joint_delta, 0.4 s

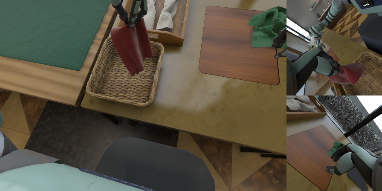R joints 49 70 -23 122 84 -101 83, 536 -271 122, -1 0 -100, 100 0 -1, 25, tips 13 20 104, 18 58 105, 3 58 105. L joints 80 66 -34 116 141 -96 7, 438 119 244, 0 0 -100, 3 100 0, 0, tips 12 -29 105, 19 -39 104, 3 -41 105. Torso joints 143. Base. Head 14 54. Camera 193 18 474, 33 14 -93, 24 -97 -7

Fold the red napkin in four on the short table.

R500500500500500500500501t500500500i500500500m500501499 L443567541523532505459500t502482494i498508496m501505498 B500500500
